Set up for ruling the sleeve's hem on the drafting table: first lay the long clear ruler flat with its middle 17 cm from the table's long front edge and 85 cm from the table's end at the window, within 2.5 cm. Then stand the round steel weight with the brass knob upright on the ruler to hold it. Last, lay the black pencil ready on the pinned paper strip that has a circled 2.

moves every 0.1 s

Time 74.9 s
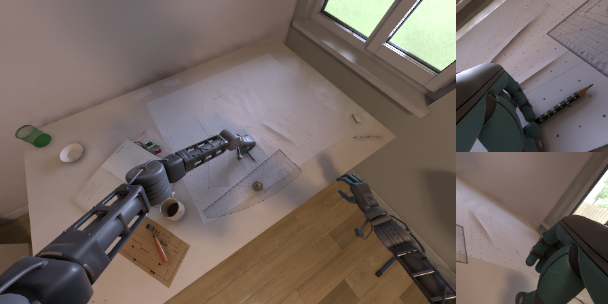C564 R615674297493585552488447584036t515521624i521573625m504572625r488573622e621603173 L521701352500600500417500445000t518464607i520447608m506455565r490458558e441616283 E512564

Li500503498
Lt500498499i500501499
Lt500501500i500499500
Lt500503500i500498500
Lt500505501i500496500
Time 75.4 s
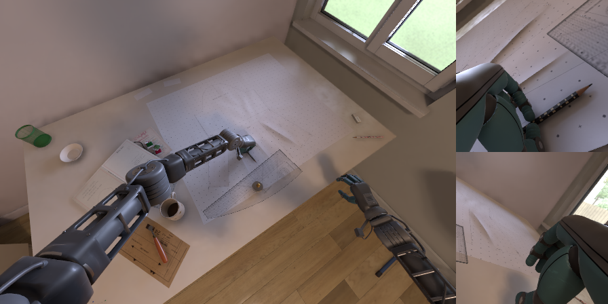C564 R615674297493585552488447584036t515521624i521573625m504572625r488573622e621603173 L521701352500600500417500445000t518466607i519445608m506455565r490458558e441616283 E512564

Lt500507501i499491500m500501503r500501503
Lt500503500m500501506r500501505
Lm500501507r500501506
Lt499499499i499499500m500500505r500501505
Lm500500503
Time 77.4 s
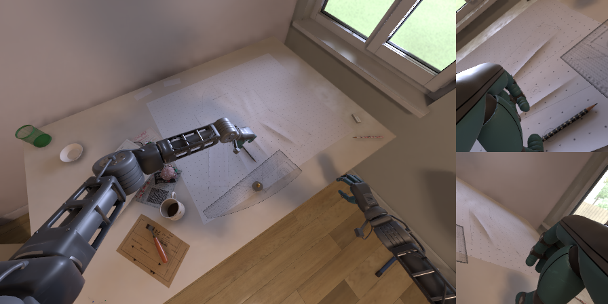C564 R615674297492585552488447584036t515521624i521573625m504572625r488573622e621603173 L515678349500600501417500445020t517478606i517428608m506457574r490460566e423609288 E512564

L479472486
L484481488
L490489492
L496495497
hold
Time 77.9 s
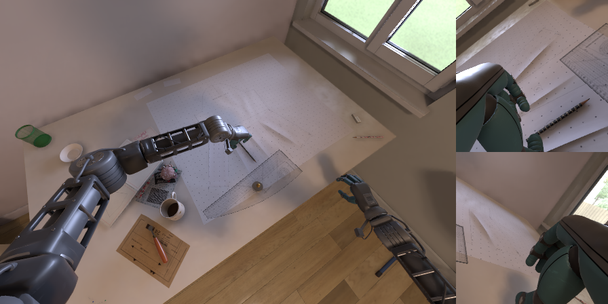C564 R615674297493585552488447584036t515521624i521573625m504572625r488573622e621603173 L509670344500600500417500445020t517478606i517428608m506457574r490460566e411607288 E512564

L500500500
hold
hold
hold
hold
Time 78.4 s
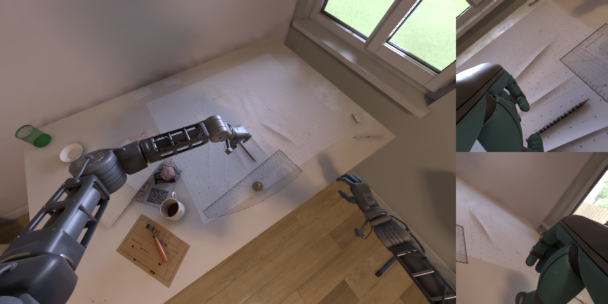C564 R615674297493585552488447584036t515521624i521573625m504572625r488573622e621603173 L509670344500600500417500445020t517478606i517428608m506457574r490460566e411607288 E512564

hold
hold
hold
hold
hold
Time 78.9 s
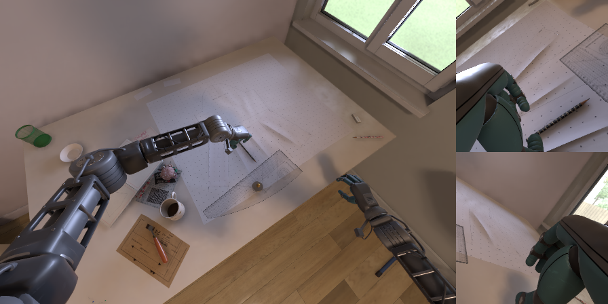C564 R615674297493585552488447584036t515521624i521573625m504572625r488573622e621603173 L509670344500600500417500445020t517478606i517428608m506457574r490460566e411607288 E512564

done
